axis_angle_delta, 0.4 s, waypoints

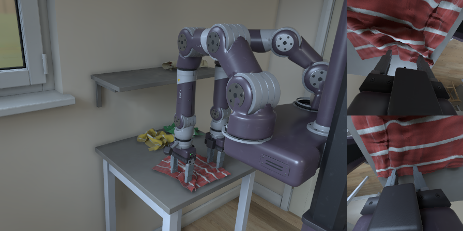R 344 -49 808, 1 -1 -100, 100 -4 1, 42. L 359 128 810, 1 0 -100, -100 1 -1, 70. Base. Camera -332 803 1407, 70 -63 -35, -66 -75 5

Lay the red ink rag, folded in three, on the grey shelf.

right position: 0.1 0.0 -1.1; rotation: 0.47 -0.72 -0.51 0.2
left position: 0.1 0.1 -1.1; rotation: -0.44 -0.65 0.62 0.2
base: 0.0 0.0 0.0
